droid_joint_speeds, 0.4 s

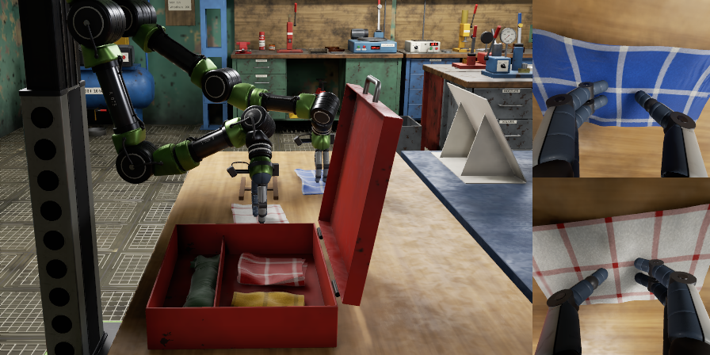R joints 7 8 107 -40 -102 -116, 502 -343 23, 0 0 -100, -9 100 0, 37, tips 0 -28 146, 12 26 146, -12 26 146. L joints -23 52 35 -36 -105 -67, 685 34 22, 0 0 -100, -7 100 0, 37, tips 0 28 145, 12 -26 147, -12 -26 146. Torso joints 608. Base. Camera 517 -1877 545, 0 96 -27, 100 0 0

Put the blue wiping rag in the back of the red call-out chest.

[0.00, -0.01, -0.04, 0.01, 0.04, 0.03, 0.71, 0.000, 0.000, 0.000, 0.000, 0.000, 0.000, 0.000, 0.000, 0.000, 0.00, 0.05, -0.15, 0.01, 0.08, 0.06, 0.71, 0.000, 0.000, 0.000, 0.000, 0.000, 0.000, 0.000, 0.000, 0.000, 0.000, 0.000, 0.000, 0.000]
